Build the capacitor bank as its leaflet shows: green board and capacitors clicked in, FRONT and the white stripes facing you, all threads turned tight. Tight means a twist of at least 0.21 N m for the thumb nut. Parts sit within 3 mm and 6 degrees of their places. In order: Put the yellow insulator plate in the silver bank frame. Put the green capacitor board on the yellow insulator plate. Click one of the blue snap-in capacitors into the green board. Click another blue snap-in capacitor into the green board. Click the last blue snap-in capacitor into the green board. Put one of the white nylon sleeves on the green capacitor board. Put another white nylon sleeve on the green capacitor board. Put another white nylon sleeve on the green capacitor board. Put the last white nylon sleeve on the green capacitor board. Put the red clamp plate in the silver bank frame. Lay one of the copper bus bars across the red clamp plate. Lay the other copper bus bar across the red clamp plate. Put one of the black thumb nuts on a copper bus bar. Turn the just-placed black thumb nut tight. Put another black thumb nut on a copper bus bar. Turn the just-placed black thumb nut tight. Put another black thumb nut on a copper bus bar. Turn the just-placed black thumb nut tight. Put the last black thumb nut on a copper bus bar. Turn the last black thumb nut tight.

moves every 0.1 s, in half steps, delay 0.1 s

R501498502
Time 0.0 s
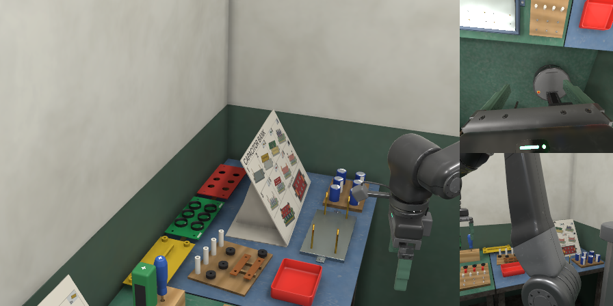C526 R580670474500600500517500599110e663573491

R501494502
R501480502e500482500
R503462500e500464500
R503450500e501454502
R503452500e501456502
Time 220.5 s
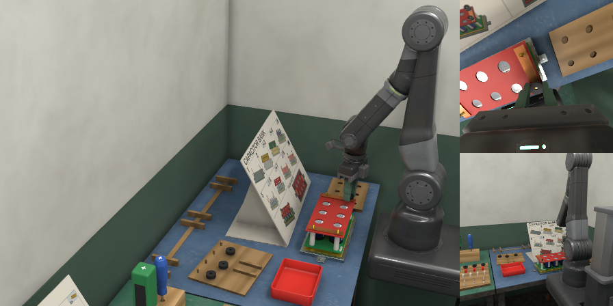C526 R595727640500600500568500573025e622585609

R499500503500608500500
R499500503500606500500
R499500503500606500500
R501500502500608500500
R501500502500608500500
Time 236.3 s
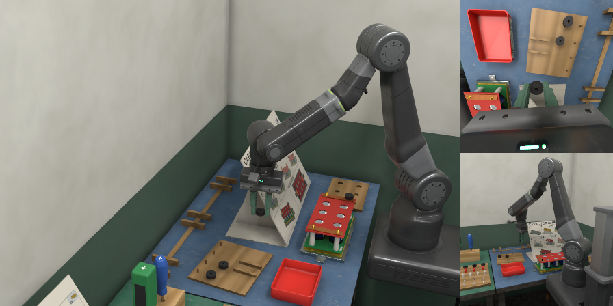C526 R525712592500600500401500513027e595592592

R579476513500388500500
R579486515500390500500
R582496516500390500500
R579512515500388500500
R575526514500390500500
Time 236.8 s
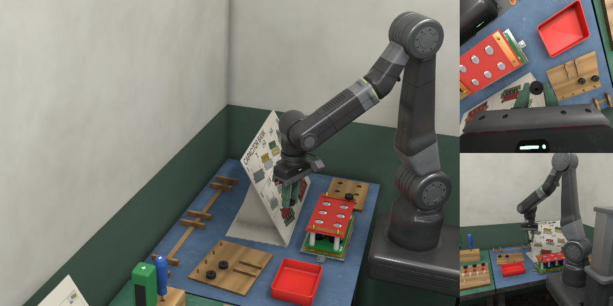C526 R545707596500600500437500422027e615586597

R569542514502406499500
R557554512502426499500
R537554508499458498500
R517544505
R505526502500498500500
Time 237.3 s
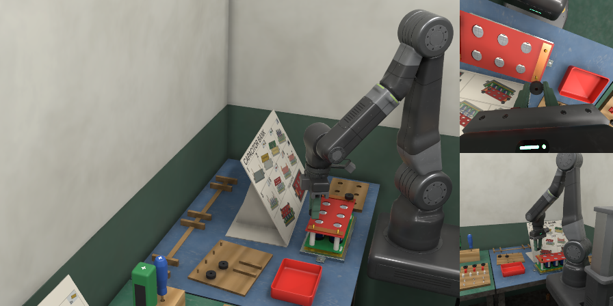C526 R561718598500600500507500400027e617586597

hold
hold
hold
R500504500
R500510500
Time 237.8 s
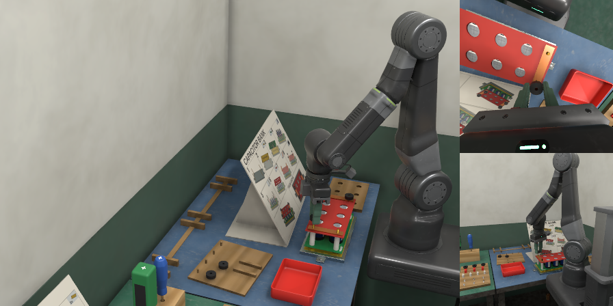C526 R562721599500600500508500400027e614586596

R500514500
R500514500
R502514499
R502514499
R501510502
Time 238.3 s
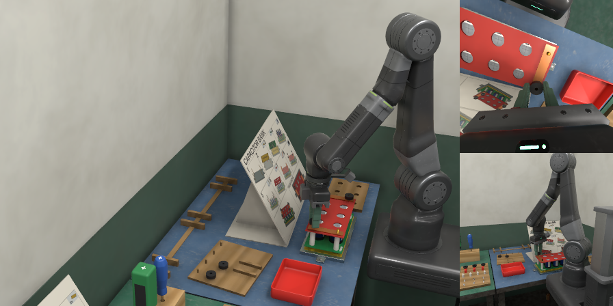C526 R562725598500600500508500400027e610587595

hold
hold
R503500501500544500500
R503500501500588500500
R503500501500606500500
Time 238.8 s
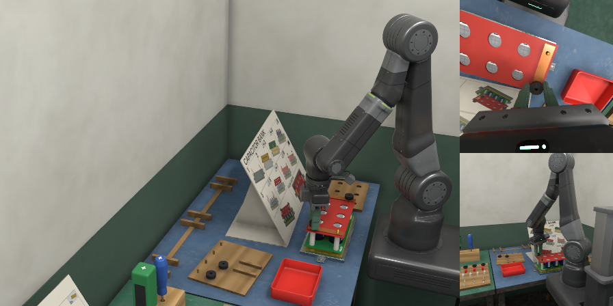C526 R562726598500600500497500400027e609588595

R503500501500608500500
R503500501500608500500
R503500501500608500500
R503500501500608500500
R503500501500608500500
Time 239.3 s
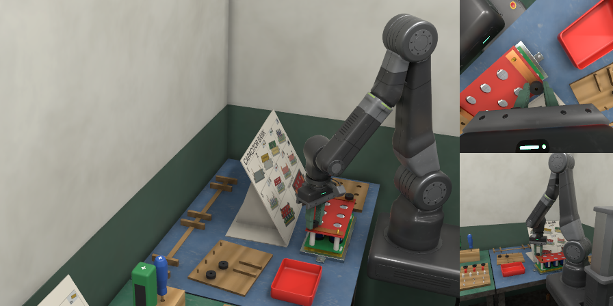C526 R562726598500600500415500447027e609588595

R503500501500608500500
R503500501500608500500
R503500501500608500500
R503500501500608500500
R503500501500610500500
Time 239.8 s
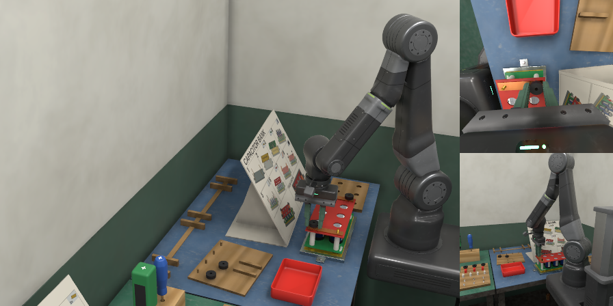C526 R562726598500600500409500540027e609588595

R503500501500610500500
R503500501500608500500
R503500501500608500500
R503500501500608500500
R503500501500608500500
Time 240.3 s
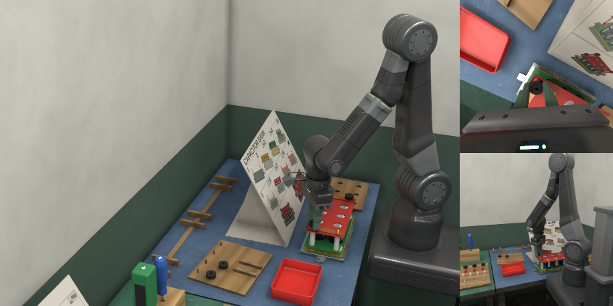C526 R562726598500600500483500599027e609588595

R503500501500608500500
R503500501500608500500
R503500501500608500500
R503500501500608500500
R503500501500608500500
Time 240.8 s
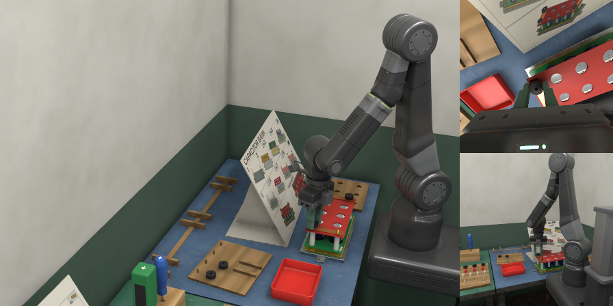C526 R562726598500600500573500569027e609588595

R503500501500608500500
R503500501500608500500
R503500501500608500500
R503500501500610500500
R503500501500610500500
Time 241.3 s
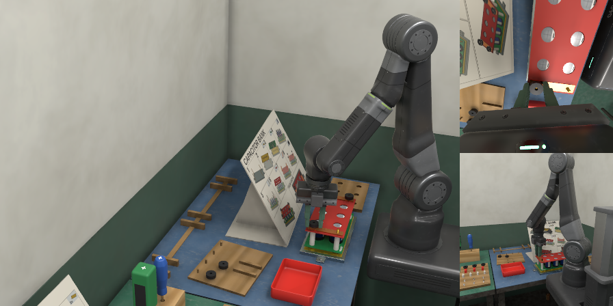C526 R562726599500600500597500478027e609588595

R503500501500608500500
R503500501500600500510
R503500501500564500508
R503500501500526500500
hold
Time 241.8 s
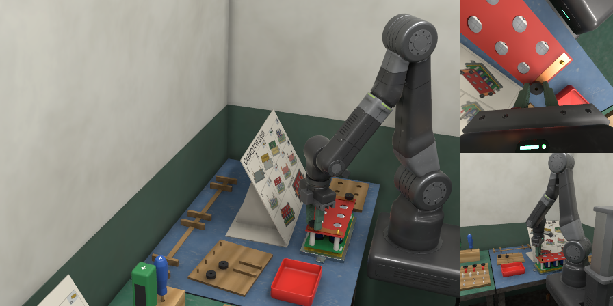C526 R562726598500600500547500412027e609588595

hold
R500500500
R500500500500492500500
R500500500500456500500
R500498500500416500500
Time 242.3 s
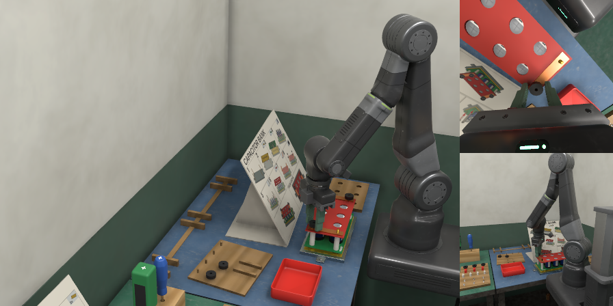C526 R562726599500600500546500411035e609588594

R500498500500396500500
R500498500500394500500
R501500502500394500500
R501500502500394500500
R501500502500392500500
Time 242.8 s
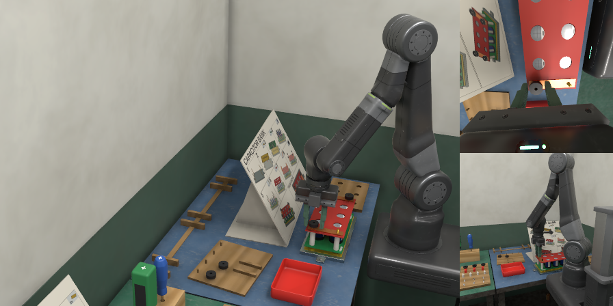C526 R562726598500600500598500479035e609588594

R500500500500392500500
R502498499500394500500
R502498499499394498500
R501500502499392498500
R501500502500392500500
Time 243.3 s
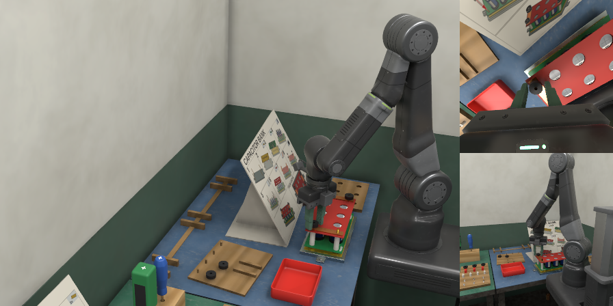C526 R562726598500600500572500570035e609588595

R500500500500394500500
R502498499500394500500
R500500500500394500500
R501500502500392500500
R501500502500392500500
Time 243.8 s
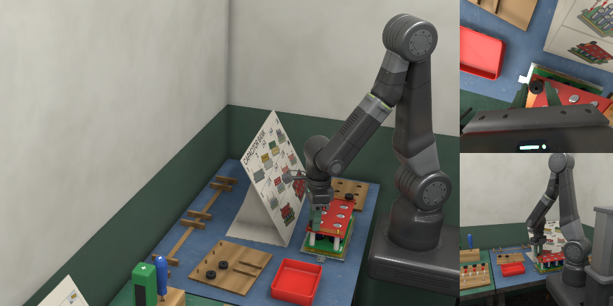C526 R562726598500600500482500598035e609588595

R501498502500394500500
R502498499500394500500
R502498499500392500500
R500500500500392500500
R501500502500394500500
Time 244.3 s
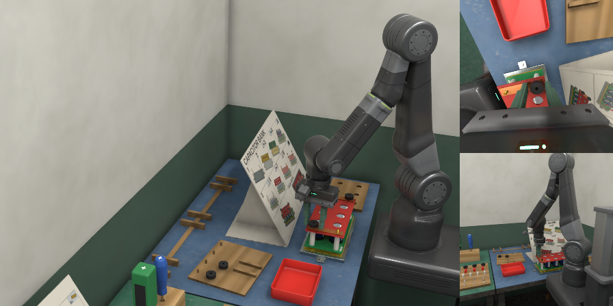C526 R562726598500600500408500539035e609588595

R501500502500394500500
R503498501500392500500
R500498500500392500500
R500500500500394500500
R500500500500394500500
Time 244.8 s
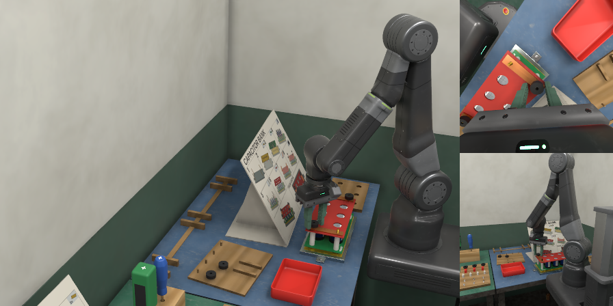C526 R562726599500600500417500445035e609588595

R502500499500392500500
R501498502498392501500
R501498502498400501500
R500500500500438500500
R502500499500476500500
